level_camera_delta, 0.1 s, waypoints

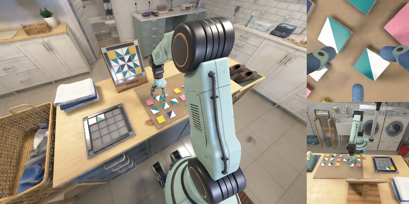R 52 546 467, 15 97 -21, -54 26 80, 66, tips 0 -41 146, 36 21 146, -36 20 147. Base. Camera 601, 0 79 61, 100 0 0

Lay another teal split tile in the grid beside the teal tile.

R502514499500500500499t500500500i500500500m499500500 B499500500
